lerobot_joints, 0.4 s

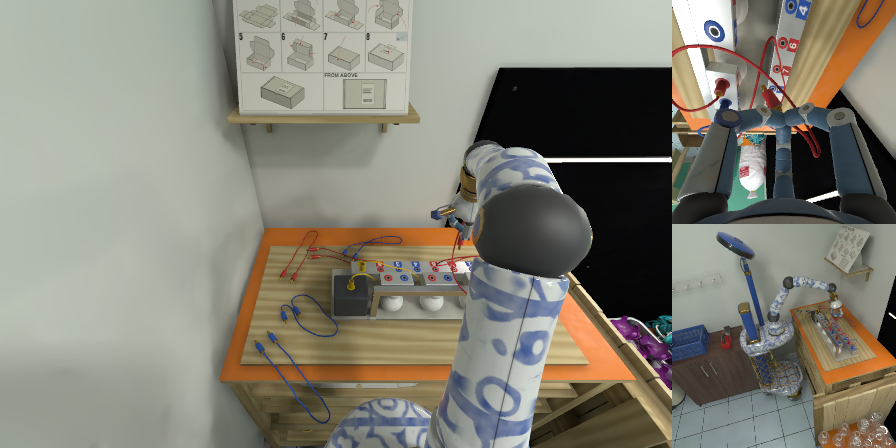R joints 12 25 -7 84 -5 56 0, 580 -199 1115, 21 -20 -96, 93 -25 26, 0, tips 0 -5 133, 7 3 134, -7 3 134. Torso joints 573. Base. Head 0 40. Camera 26 151 1607, 76 0 -64, 0 -100 0
{"j1.pos": 12.4, "j2.pos": 24.5, "j3.pos": -7.1, "j4.pos": 84.2, "j5.pos": -5.3, "j6.pos": 56.3, "j7.pos": 0.3, "grip.pos": 0, "thumb_x.pos": 0.0, "thumb_y.pos": -5.4, "thumb_z.pos": 133.5, "index_x.pos": 7.2, "index_y.pos": 3.4, "index_z.pos": 134.5, "middle_x.pos": -6.6, "middle_y.pos": 3.2, "middle_z.pos": 134.0, "t1.pos": 572.7, "forward.pos": 0.0, "left.pos": 0.0, "turn_left.pos": 0.0, "pan.pos": 0.1, "tilt.pos": 40.1}

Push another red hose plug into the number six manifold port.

{"j1.pos": 11.2, "j2.pos": 32.9, "j3.pos": -8.3, "j4.pos": 88.9, "j5.pos": -0.6, "j6.pos": 38.9, "j7.pos": 13.0, "grip.pos": 0, "thumb_x.pos": 0.0, "thumb_y.pos": 2.6, "thumb_z.pos": 127.6, "index_x.pos": -5.8, "index_y.pos": -2.7, "index_z.pos": 124.2, "middle_x.pos": 4.4, "middle_y.pos": -3.1, "middle_z.pos": 124.8, "t1.pos": 572.8, "forward.pos": 0.0, "left.pos": 0.1, "turn_left.pos": 0.0, "pan.pos": 0.1, "tilt.pos": 40.2}
